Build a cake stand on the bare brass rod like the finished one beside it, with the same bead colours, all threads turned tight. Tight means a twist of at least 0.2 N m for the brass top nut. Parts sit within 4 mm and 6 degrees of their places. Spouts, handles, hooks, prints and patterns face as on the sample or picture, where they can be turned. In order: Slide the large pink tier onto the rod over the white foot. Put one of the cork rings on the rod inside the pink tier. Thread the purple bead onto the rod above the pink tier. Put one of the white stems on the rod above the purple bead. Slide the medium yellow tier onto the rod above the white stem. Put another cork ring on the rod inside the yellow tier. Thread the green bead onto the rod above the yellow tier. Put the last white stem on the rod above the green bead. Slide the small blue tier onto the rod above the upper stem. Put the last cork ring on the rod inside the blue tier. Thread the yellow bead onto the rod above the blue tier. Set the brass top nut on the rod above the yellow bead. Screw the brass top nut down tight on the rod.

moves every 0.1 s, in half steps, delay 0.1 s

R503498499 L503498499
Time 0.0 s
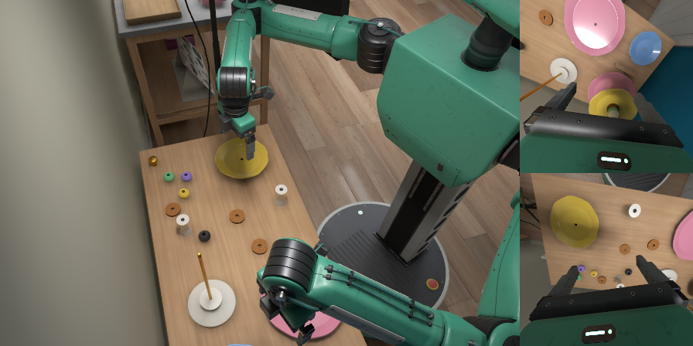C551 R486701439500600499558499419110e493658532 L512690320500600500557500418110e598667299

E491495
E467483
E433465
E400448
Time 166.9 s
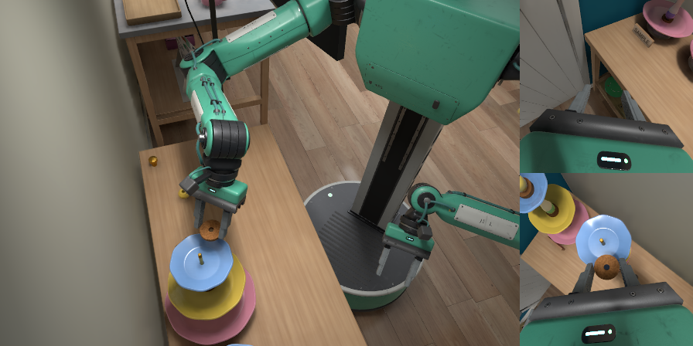C551 R476680359483591461409501542048e465658467 L584731355470570435409500542059e687691355

R486494466
R483494459501500503500
R483496459
R487500469
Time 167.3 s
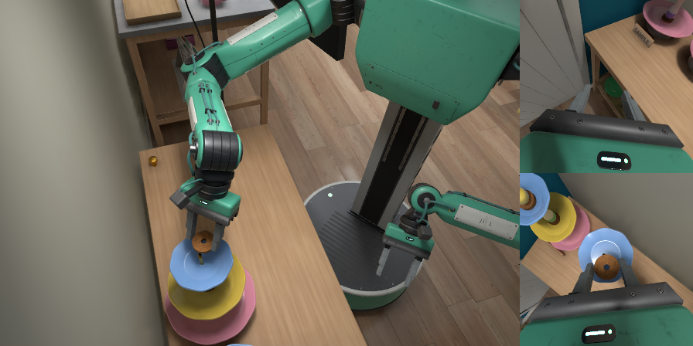C551 R472679349482591462409500542048e467656458 L584731355470570435409500542059e687691355

R491506482
R497510494
R500510500
R501508503
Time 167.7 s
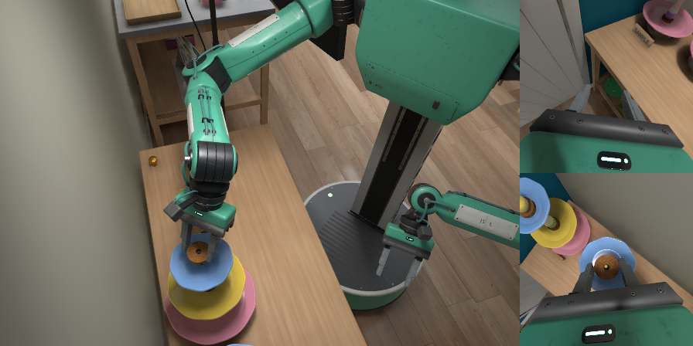C551 R471681347482591462409500542048e468656457 L584731355470570435409500542059e687691355

R501504503
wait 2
R501498503
R502500501
R502502501
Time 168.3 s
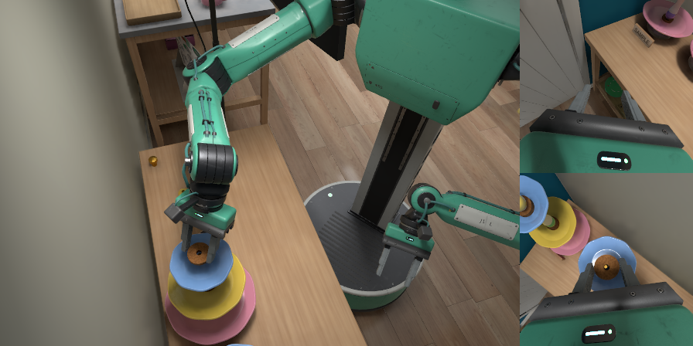C551 R471682347482591462409500542048e468657457 L584731355470570435409500542059e687691355

R502506501
R503506499
R502506501
R501508503
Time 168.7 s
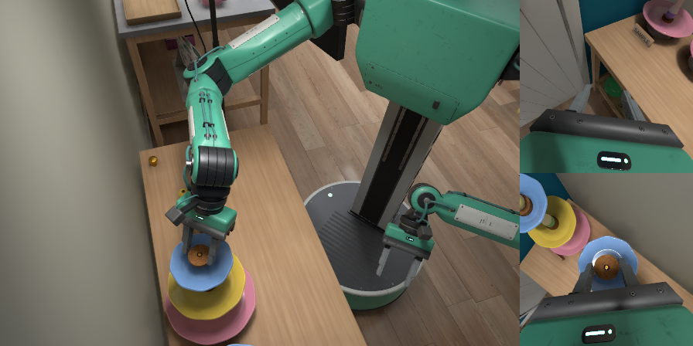C551 R471684346482591462409500542048e468657457 L584731355470570435409500542059e687691355

R501508503
R501506503
R501506503
R501504503
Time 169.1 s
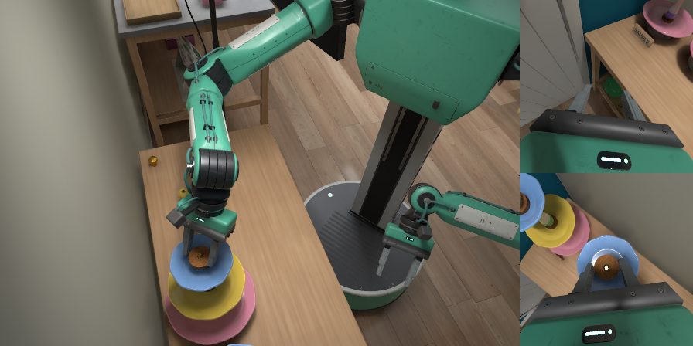C551 R471686346482591462409500542048e468658457 L584731355470570435409500542059e687691355

hold
hold
R501504503
R501510503
R502514501
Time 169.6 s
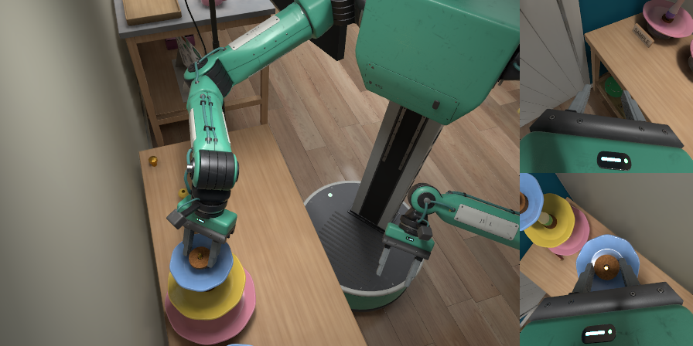C551 R471687346482591462409500542048e469659457 L584731355470570435409500542059e687691355

R502518501
R501518503
R501514503
R501508503
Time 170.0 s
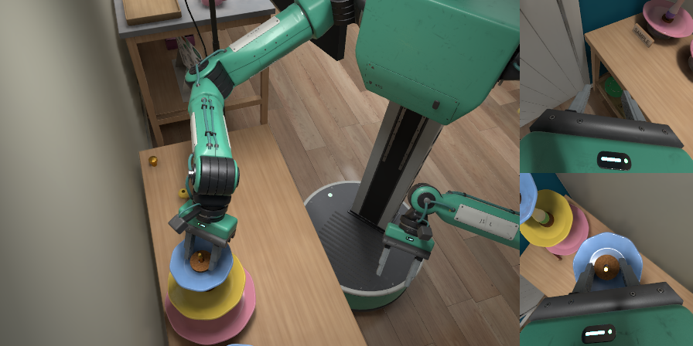C551 R471691346482591462409500542048e469661458 L584731355470570435409500542059e687691355

R502504501
hold
hold
R499498502
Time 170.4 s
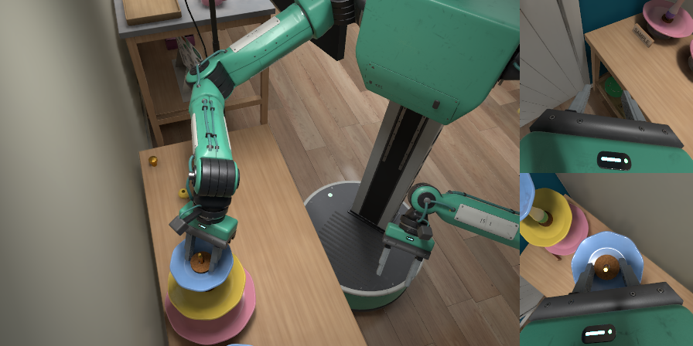C551 R471692346482591462409500542048e469661458 L584731355470570435409500542059e687691355

hold
hold
hold
R502498501500500500514
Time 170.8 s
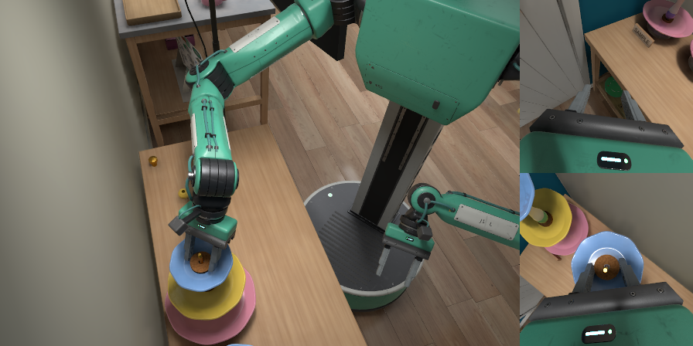C551 R471692346482591462409500542048e469661458 L584731355470570435409500542059e687691355

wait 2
R501498503
hold
R502496505
R503492506
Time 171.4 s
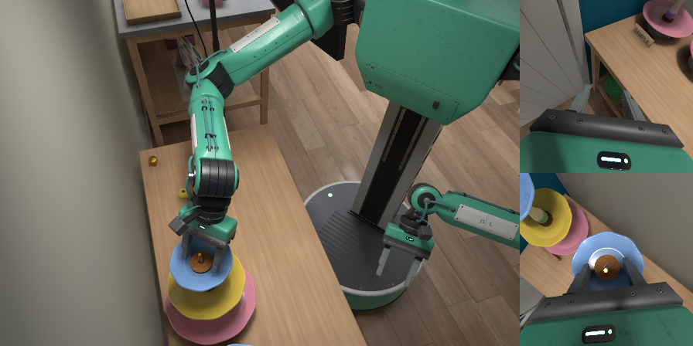C551 R471692346482591462409500542062e469661458 L584731355470570435409500542059e687691355

R504484509
R505474512
R507464517
R510458521
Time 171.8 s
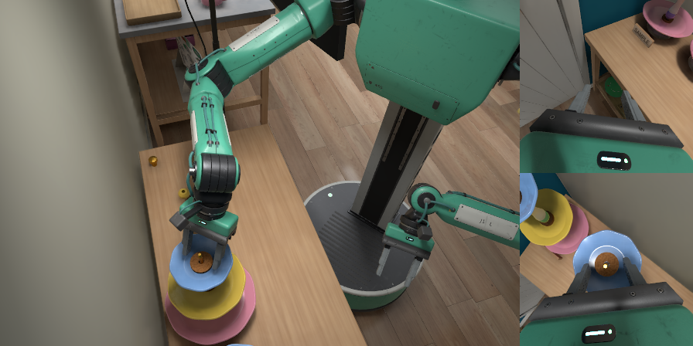C551 R472688348482591462409500542062e468659459 L584731355470570435409500542059e687691355

R505462530500502500500
R499472540500506500497
R493488553500512500500
R485504564500518500500
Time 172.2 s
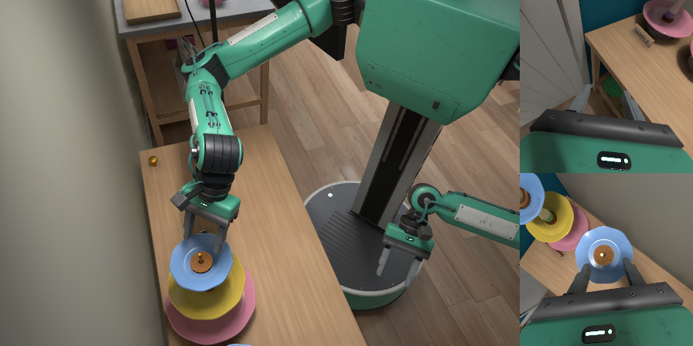C551 R472681354481591462410500544059e466657463 L584731355470570435409500542059e687691355

R477520578500522500500
R471532586500524500500
R468538592501526498500
R467540593501528498500
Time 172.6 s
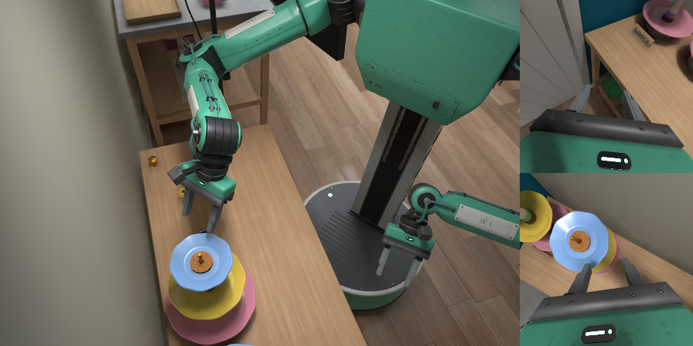C551 R466687372474591466420500560059e462661482 L584731355470570435409500542059e687691355

R468544592500528500500
R470548588500526500500
R473554583500524500500
R473560578500524500500
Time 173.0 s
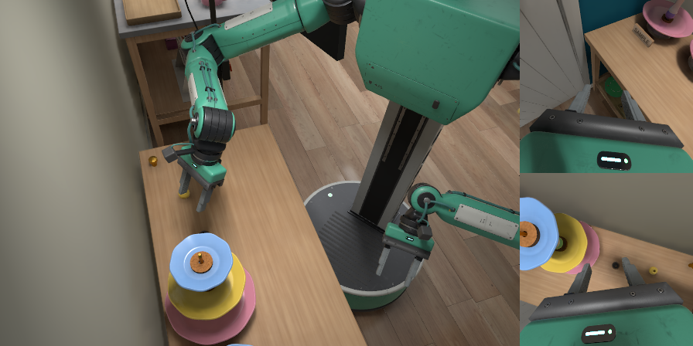C551 R460695389469591471432500573059e461662496 L584731355470570435409500542059e687691355

R475566575500522500500
R477572571502520501500
R478576569502520501500
R478576568500520500500
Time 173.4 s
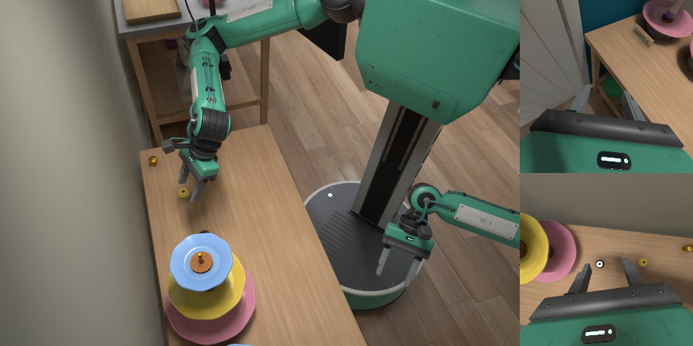C551 R453712408464591478447500585059e464664514 L584731355470570435409500542059e687691355

R478574568500520500500
R478574568499520502500
R479574566499520502500
R479572566500518500500
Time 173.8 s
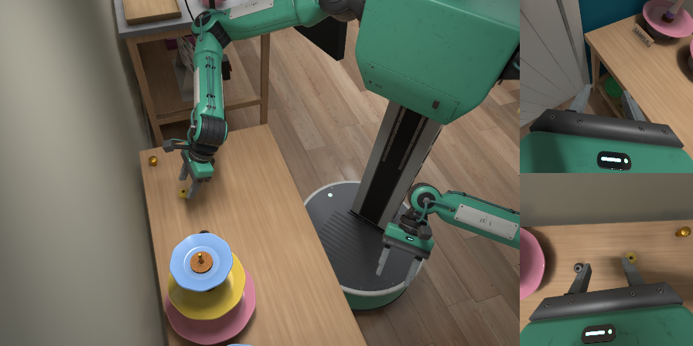C551 R448730422461591483461500592059e467664524 L584731355470570435409500542059e687691355

R481562558500516500500
R484550548502514501500
R491534534500510500500
R496522521500506500500
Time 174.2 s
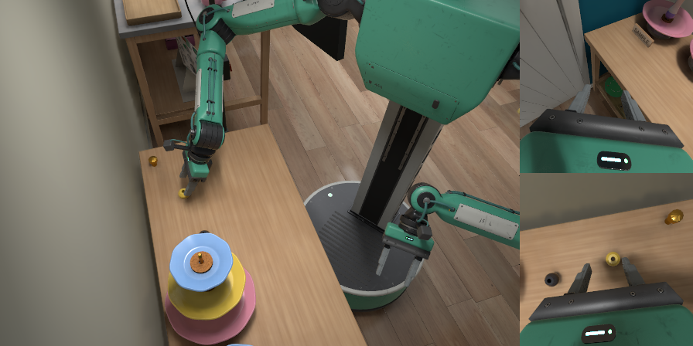C551 R444743433460591488472500596059e469665530 L584731355470570435409500542059e687691355

R499510511
hold
R502498501
hold
hold
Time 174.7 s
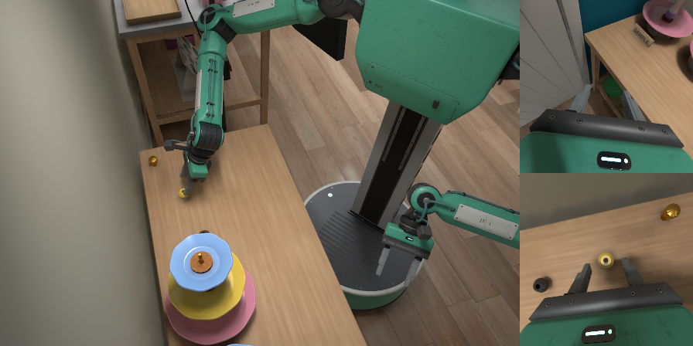C551 R443745435459591489473500596059e469665530 L584731355470570435409500542059e687691355

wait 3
R503496499
hold
hold
R501502498
R499510497
R496520498
R495526497
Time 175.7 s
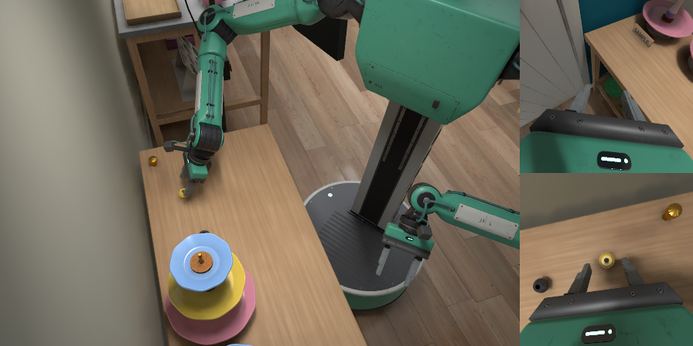C551 R443747435459591489473500596059e469667529 L584731355470570435409500542059e687691355

R493528496
R495528497
R498524499
R500516500
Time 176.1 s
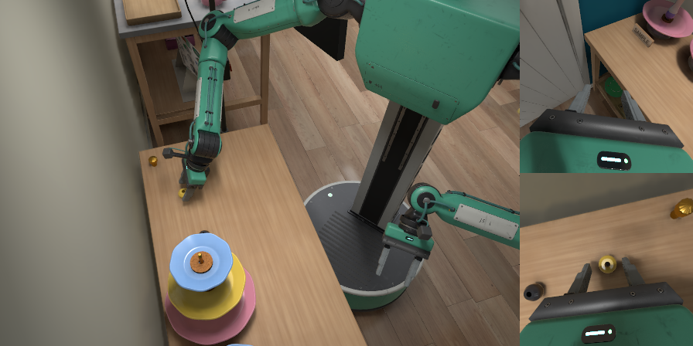C551 R441753434460591489474500596059e470670527 L584731355470570435409500542059e687691355

R500510500
hold
R502500501
R502498501500500500460
